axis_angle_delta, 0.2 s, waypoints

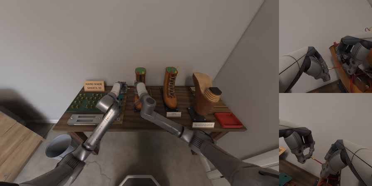R 705 36 157, 71 34 -62, 65 4 76, 6, tips 17 35 123, 18 67 124, 7 47 80, -11 43 72. L 706 99 155, 65 -46 -60, -68 0 -73, 0, tips 18 -43 123, 19 -57 124, 7 -49 69, -11 -46 61. Base. Head 0 42. Camera 139 0 617, 74 0 -67, 0 -100 0

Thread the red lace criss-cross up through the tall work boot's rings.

right position: 0.2 0.2 -0.4; rotation: -0.07 -0.33 -0.94 0.2; gripper: 0.5; thumb: 0.0 0.0 0.0; index: 0.0 0.0 0.0; middle: 0.0 0.0 -0.1; ring: 0.0 0.0 0.0
left position: 0.1 -0.1 -0.1; rotation: -0.73 -0.23 -0.65 0.6; gripper: 0.0; thumb: 0.0 -0.6 -0.2; index: 0.1 0.4 -0.2; middle: 0.0 0.0 0.0; ring: 0.0 0.1 0.0
base: 0.0 0.0 0.0
